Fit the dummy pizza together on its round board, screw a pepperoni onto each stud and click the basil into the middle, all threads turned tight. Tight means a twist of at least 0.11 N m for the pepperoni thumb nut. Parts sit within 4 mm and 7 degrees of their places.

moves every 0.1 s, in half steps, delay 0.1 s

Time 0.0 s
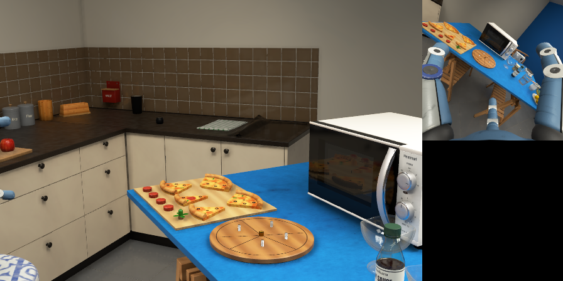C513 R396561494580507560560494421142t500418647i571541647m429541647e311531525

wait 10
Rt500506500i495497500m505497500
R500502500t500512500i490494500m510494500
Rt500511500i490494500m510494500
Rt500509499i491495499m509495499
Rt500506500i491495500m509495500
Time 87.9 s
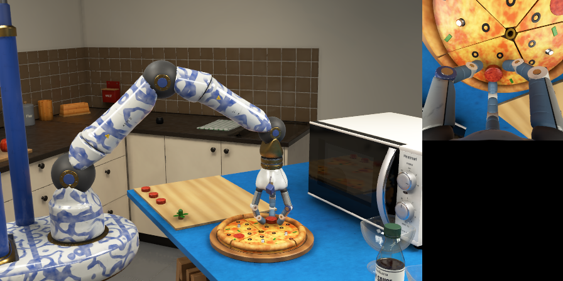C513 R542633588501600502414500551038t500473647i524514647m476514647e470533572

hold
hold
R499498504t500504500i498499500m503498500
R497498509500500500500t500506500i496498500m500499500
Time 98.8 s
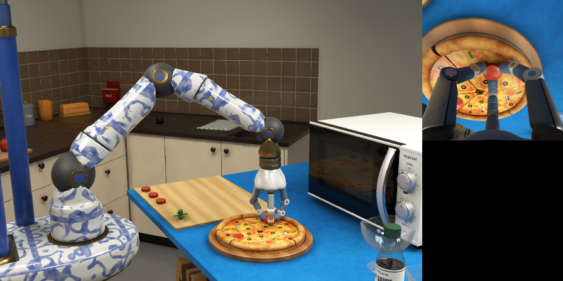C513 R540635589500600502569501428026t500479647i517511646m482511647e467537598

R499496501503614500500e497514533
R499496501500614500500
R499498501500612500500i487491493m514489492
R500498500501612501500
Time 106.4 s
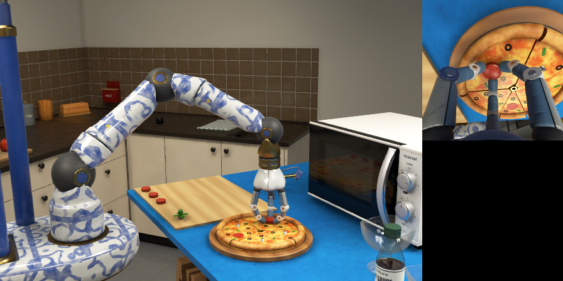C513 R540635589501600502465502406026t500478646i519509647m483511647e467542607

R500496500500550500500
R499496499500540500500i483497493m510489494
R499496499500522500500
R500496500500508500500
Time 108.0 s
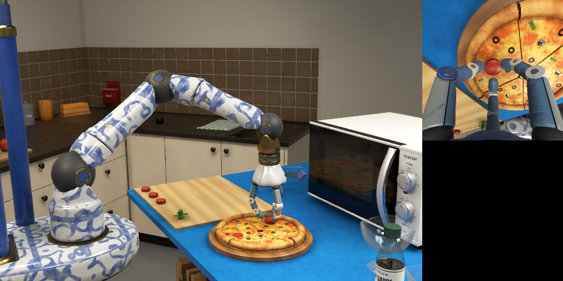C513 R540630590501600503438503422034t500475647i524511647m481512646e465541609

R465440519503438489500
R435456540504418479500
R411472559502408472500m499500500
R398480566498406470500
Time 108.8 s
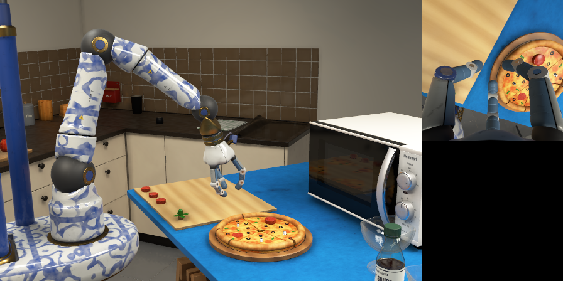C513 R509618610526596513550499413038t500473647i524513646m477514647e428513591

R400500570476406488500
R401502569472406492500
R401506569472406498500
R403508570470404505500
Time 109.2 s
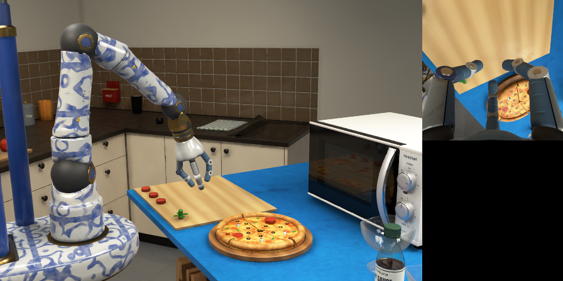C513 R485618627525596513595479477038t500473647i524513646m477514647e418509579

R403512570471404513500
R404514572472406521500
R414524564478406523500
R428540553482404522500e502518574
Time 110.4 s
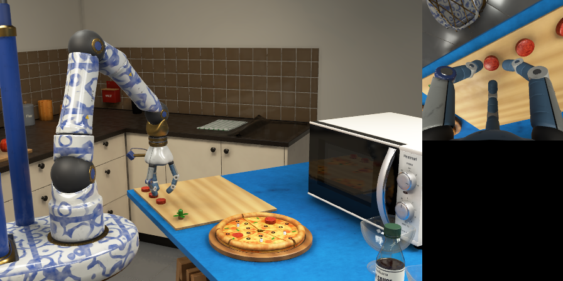C513 R457630646499600502553499585038t500473647i524513646m477514647e418514598

R503514497t500497500i502502500m497501500
R504526496
R503528497500500503500
R501520499
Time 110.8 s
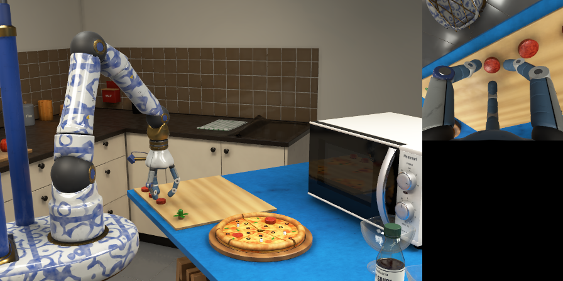C513 R458635646499600502553499585043t500470647i525515646m474515647e420515601

R500516500
R500514500
R500510500
R500506500
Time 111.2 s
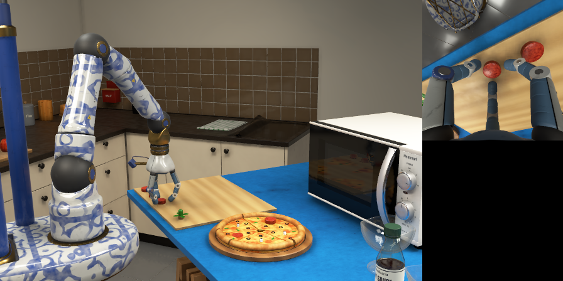C513 R458638646498600502553500585044t500470647i526515646m474515647e421516604

hold
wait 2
Rt500505500i496498500m504498500
R500502500
Rt500505500i496498500m504498500
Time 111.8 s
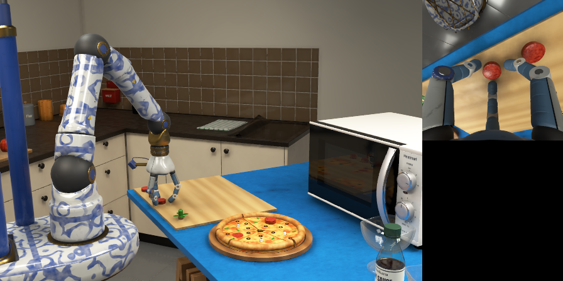C513 R458638646498600502553500585042t500471647i525515646m475514647e421516604

Rt500505500i496497500m504498500
Rt500505500i496497500m504498500
Rt500505500i496498500m504498500
Rt500506500i495498500m504497500
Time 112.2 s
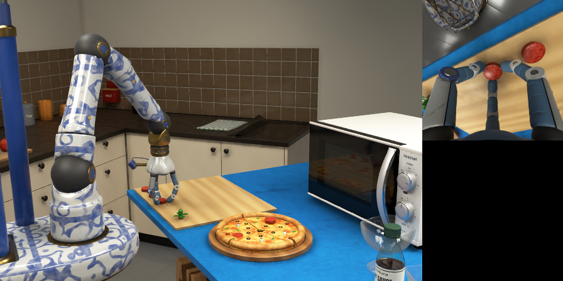C513 R458638646498600502553499585030t500478647i520512647m479512647e421516604

R500500500t500503498i496498498m504498498
Rt500506497i491494496m509495496
Rt500510495i487491493m514492493
R500498500t500511495i486492493m514492493
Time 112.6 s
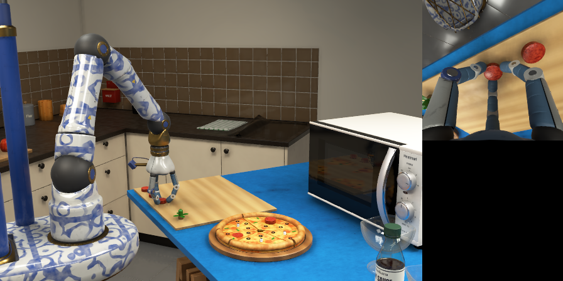C513 R458638646498600502553500585027t500480647i519511647m481511646e421516604

R501492499
R501484499
R500476500
R500468500
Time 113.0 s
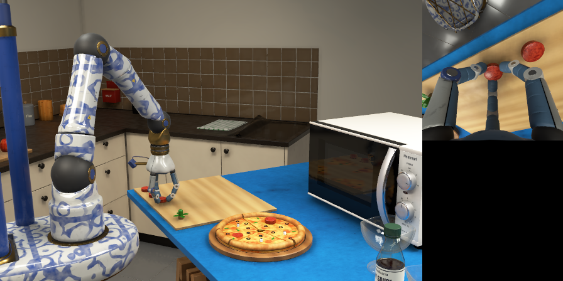C513 R458637645498600502553500585026t500481646i518510646m481511646e420516603

R501460499
R501466499
hold
hold
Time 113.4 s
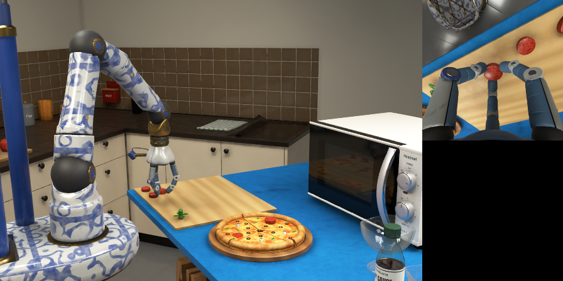C513 R458629645498600502553499585026t500481646i518510646m481511646e419513598

hold
R500484500
R504468496500500497500
R523462473504502490500
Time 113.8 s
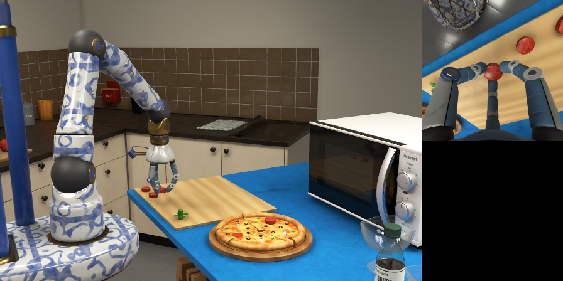C513 R458628645498600502553499585026t500481646i518510646m481511646e419513597

R548462449508502483500
R568470429512500478500
R577480419511500477500
R581486414508500480500
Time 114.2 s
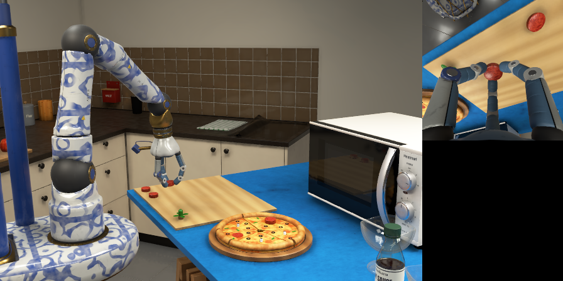C513 R470620634511599509552487584026t500481646i518510646m481511646e417509580

R583490416505496483500
R586496416498472487500
R586500416488446489500
R583502419480424492500
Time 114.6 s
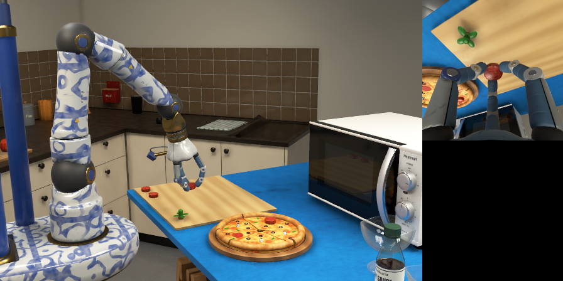C513 R485618619520597513544479587026t500481646i518510646m481511646e418509575

R579504423476410496500
R581508423476402502500
R586512421475396509500
R581520423475392515500
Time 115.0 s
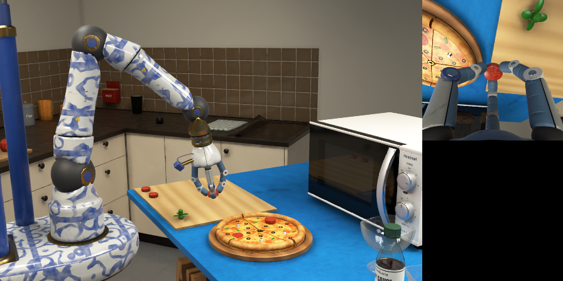C513 R505619600513599509474494597026t500481646i518511646m481511646e432513587

R576528429479392516500
R552532451486408512500
R523532475493432504500
R504522496497460500500
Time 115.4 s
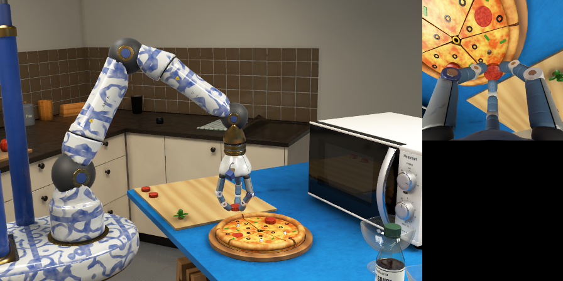C513 R518626587499600501418499557026t500481646i518511646m481511646e449521589

hold
hold
hold
R498506490501500499500
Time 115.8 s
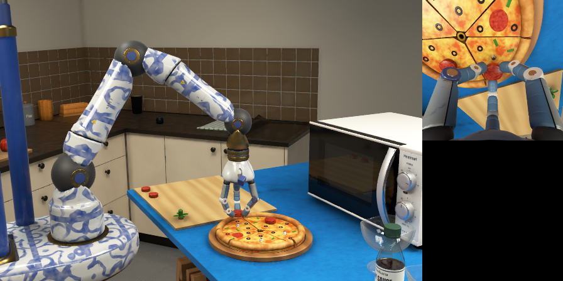C513 R518628587500600501411499546026t500481646i518511646m481511646e450521589

R498512482
R498514482t500509496i486493493m514494494
R498514487
R500514494
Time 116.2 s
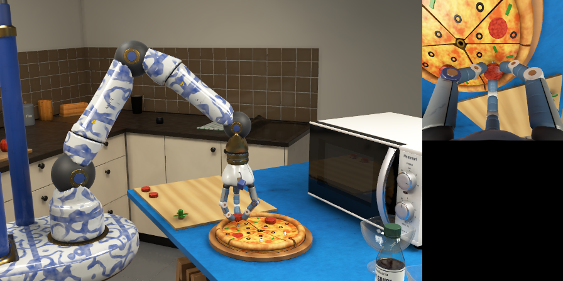C513 R518630584500600501411500546026t500481646i518511646m481511646e451521588

R501512499
R500508500
R500508500
R500508500
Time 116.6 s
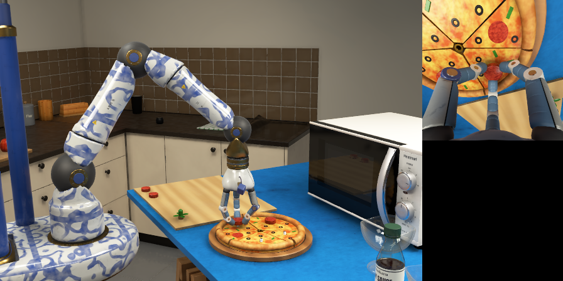C513 R518632584500600501411500547026t500481646i518511646m481511646e452522588

R500506500501508499500
R497502500501546499500e499504518
R497500500500588500500
R497500500500608500500
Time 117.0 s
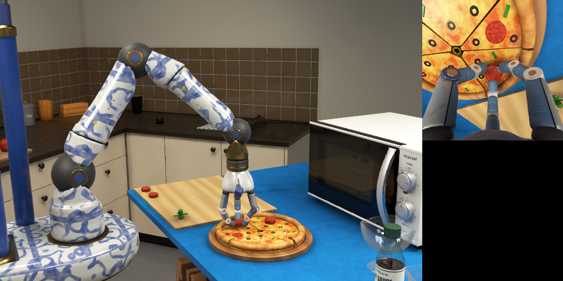C513 R518634584501600502424499565026t500480646i518510646m481511646e452523592

R497500500500614500500
R496500502501614501500e497512535
R497500503501614501500
R497498503500612500500
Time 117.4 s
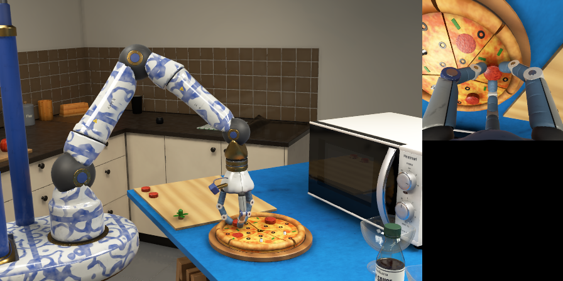C513 R518634583501600502497498600026t500480646i518510646m481511646e452525598

R497498503500612500500
R499498504501614501500e498518540
R499498504501614501500
R499498504503612500500
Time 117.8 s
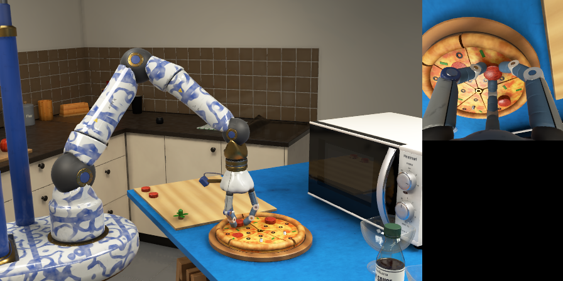C513 R517634584500600501572499569026t500480646i518510646m481511646e451528606

R499498504501612499500e500524541
R500498503500612500500
R502496504501614501500i486495493m514492493
R500496503503614500500e502530538
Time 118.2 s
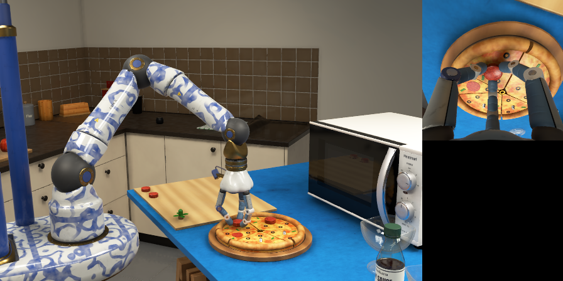C513 R517634584501600501600499494026t500481646i518510646m481511647e451534614

R501498501501612499500
R501496501500612500500
R500496500501614501500e504536534
R500496500503614500500
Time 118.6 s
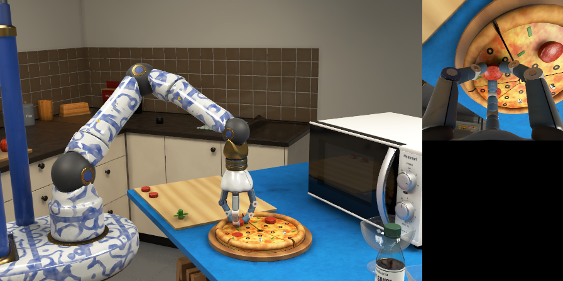C513 R518634584501600501570500429026t500481646i518511646m481511646e452539620

R499496501501612499500
R499496501501612501500e504536531
R499496501501614501500
R500496500500614500500
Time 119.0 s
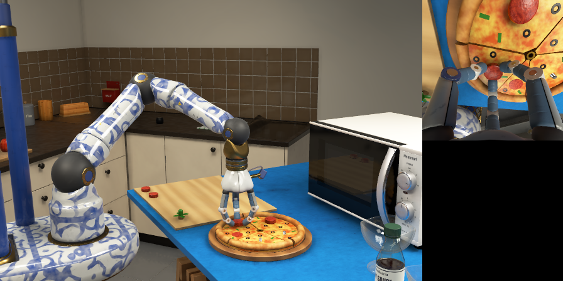C513 R518634584500600502494502400026t500481646i519511646m481511646e453547627

R499496499500606500500e502534521
R497496500500566500500
R497494500501524499500
hold
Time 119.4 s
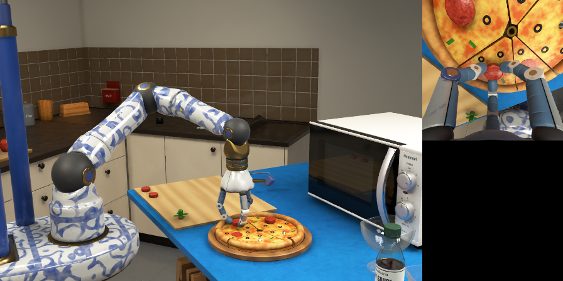C513 R518635584501600501430501428026t500481646i519511646m481511646e453553631

R499496499500500500500
hold
hold
R500494500t500507497i489495495m511495495
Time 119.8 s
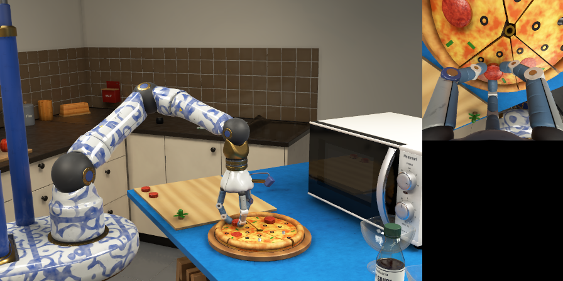C513 R518635584501600501430501428026t500481646i519511646m481511646e453553631

Rt500502499i496498498m504498498
Rt500499500i501500500m499500500
R499494499500492500500t500499500i501501500m499500500
R499496499500454500500t500498500i501501500m499501500
R497502497500412500500t500498500i502501500m498501500e498474484
R497504497500392500500t500496500i503502500m497502500
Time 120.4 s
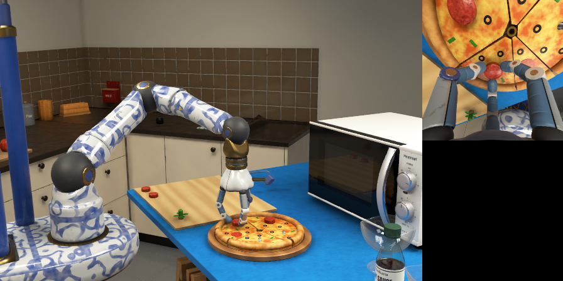C513 R518634584501600501441502420030t500479647i520512646m479512647e453551630

R497504497499388499500i502501500m498501500e497468477
R499502499499386499500t500497500
R500500500497386500500
R500498500497386500500e496466469
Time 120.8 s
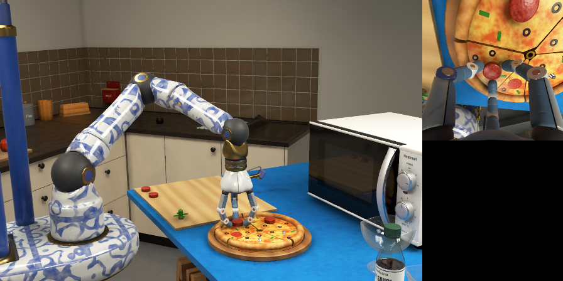C513 R517635584501600502518502402036t500474647i522513646m477513647e452544625

R500498500500388500500
R500500500500388500500i501501500e498468468
R500500497499386499500
R501500499499386499500e498472465
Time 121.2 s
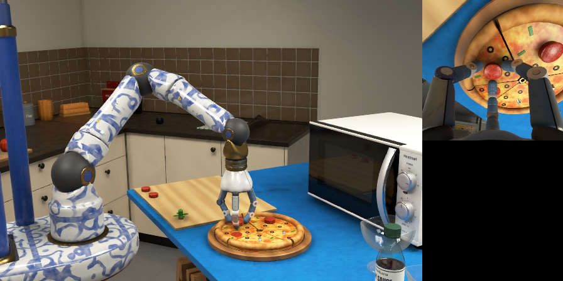C513 R517634584501600502585500447037t500473647i523513646m477513647e452537618

R501498499500388500500
R501498499499388501500
R500498500499388499500e499476463
R500500500499388499500
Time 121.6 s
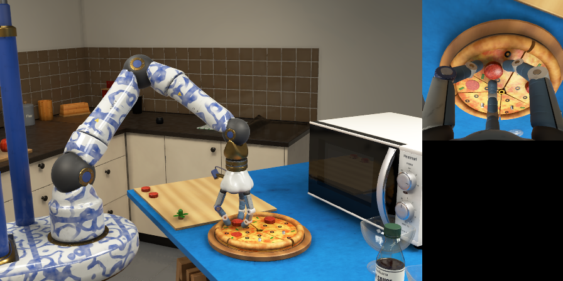C513 R517634584500600502593499537038t500473647i523514647m477513647e451530608

R500500500499388499500
R501500499499386501500e501482465
R500498497499386501500
R500498500500388500500
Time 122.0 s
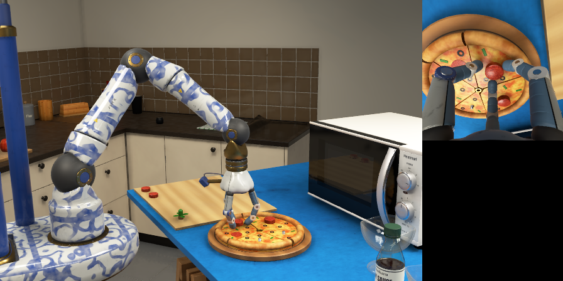C513 R517634584500600501535499594038t500473647i523514647m477513647e452526600

R500500500500388500500e501486470
R499500499499388499500
R500500500499388499500
R500498500500386500500e502492472
